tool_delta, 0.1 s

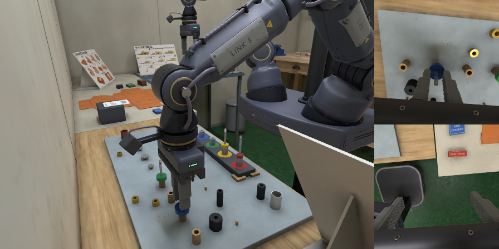R 11 88 1104, 0 100 0, -43 0 90, 110. L -20 305 373, 0 100 0, -43 0 90, 20. Base. Camera 1174, -1 37 93, 100 3 0

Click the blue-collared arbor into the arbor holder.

R500500500500500500500 L500501508500500500500 B500500500
